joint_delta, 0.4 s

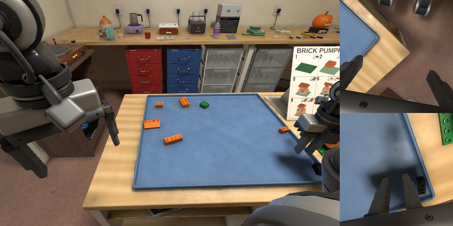R joints 61 129 -90 113 -81 63 25, 138 -563 835, 0 1 -100, -68 -74 0, 21. L joints 98 13 -76 105 -78 103 -86, 342 -9 997, 0 0 -100, 0 100 0, 110. Torso joints 339. Base. Camera 112 -47 1224, 65 -43 -62, -55 -84 0

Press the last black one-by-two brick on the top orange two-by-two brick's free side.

R500502500501500500499500 B500500441
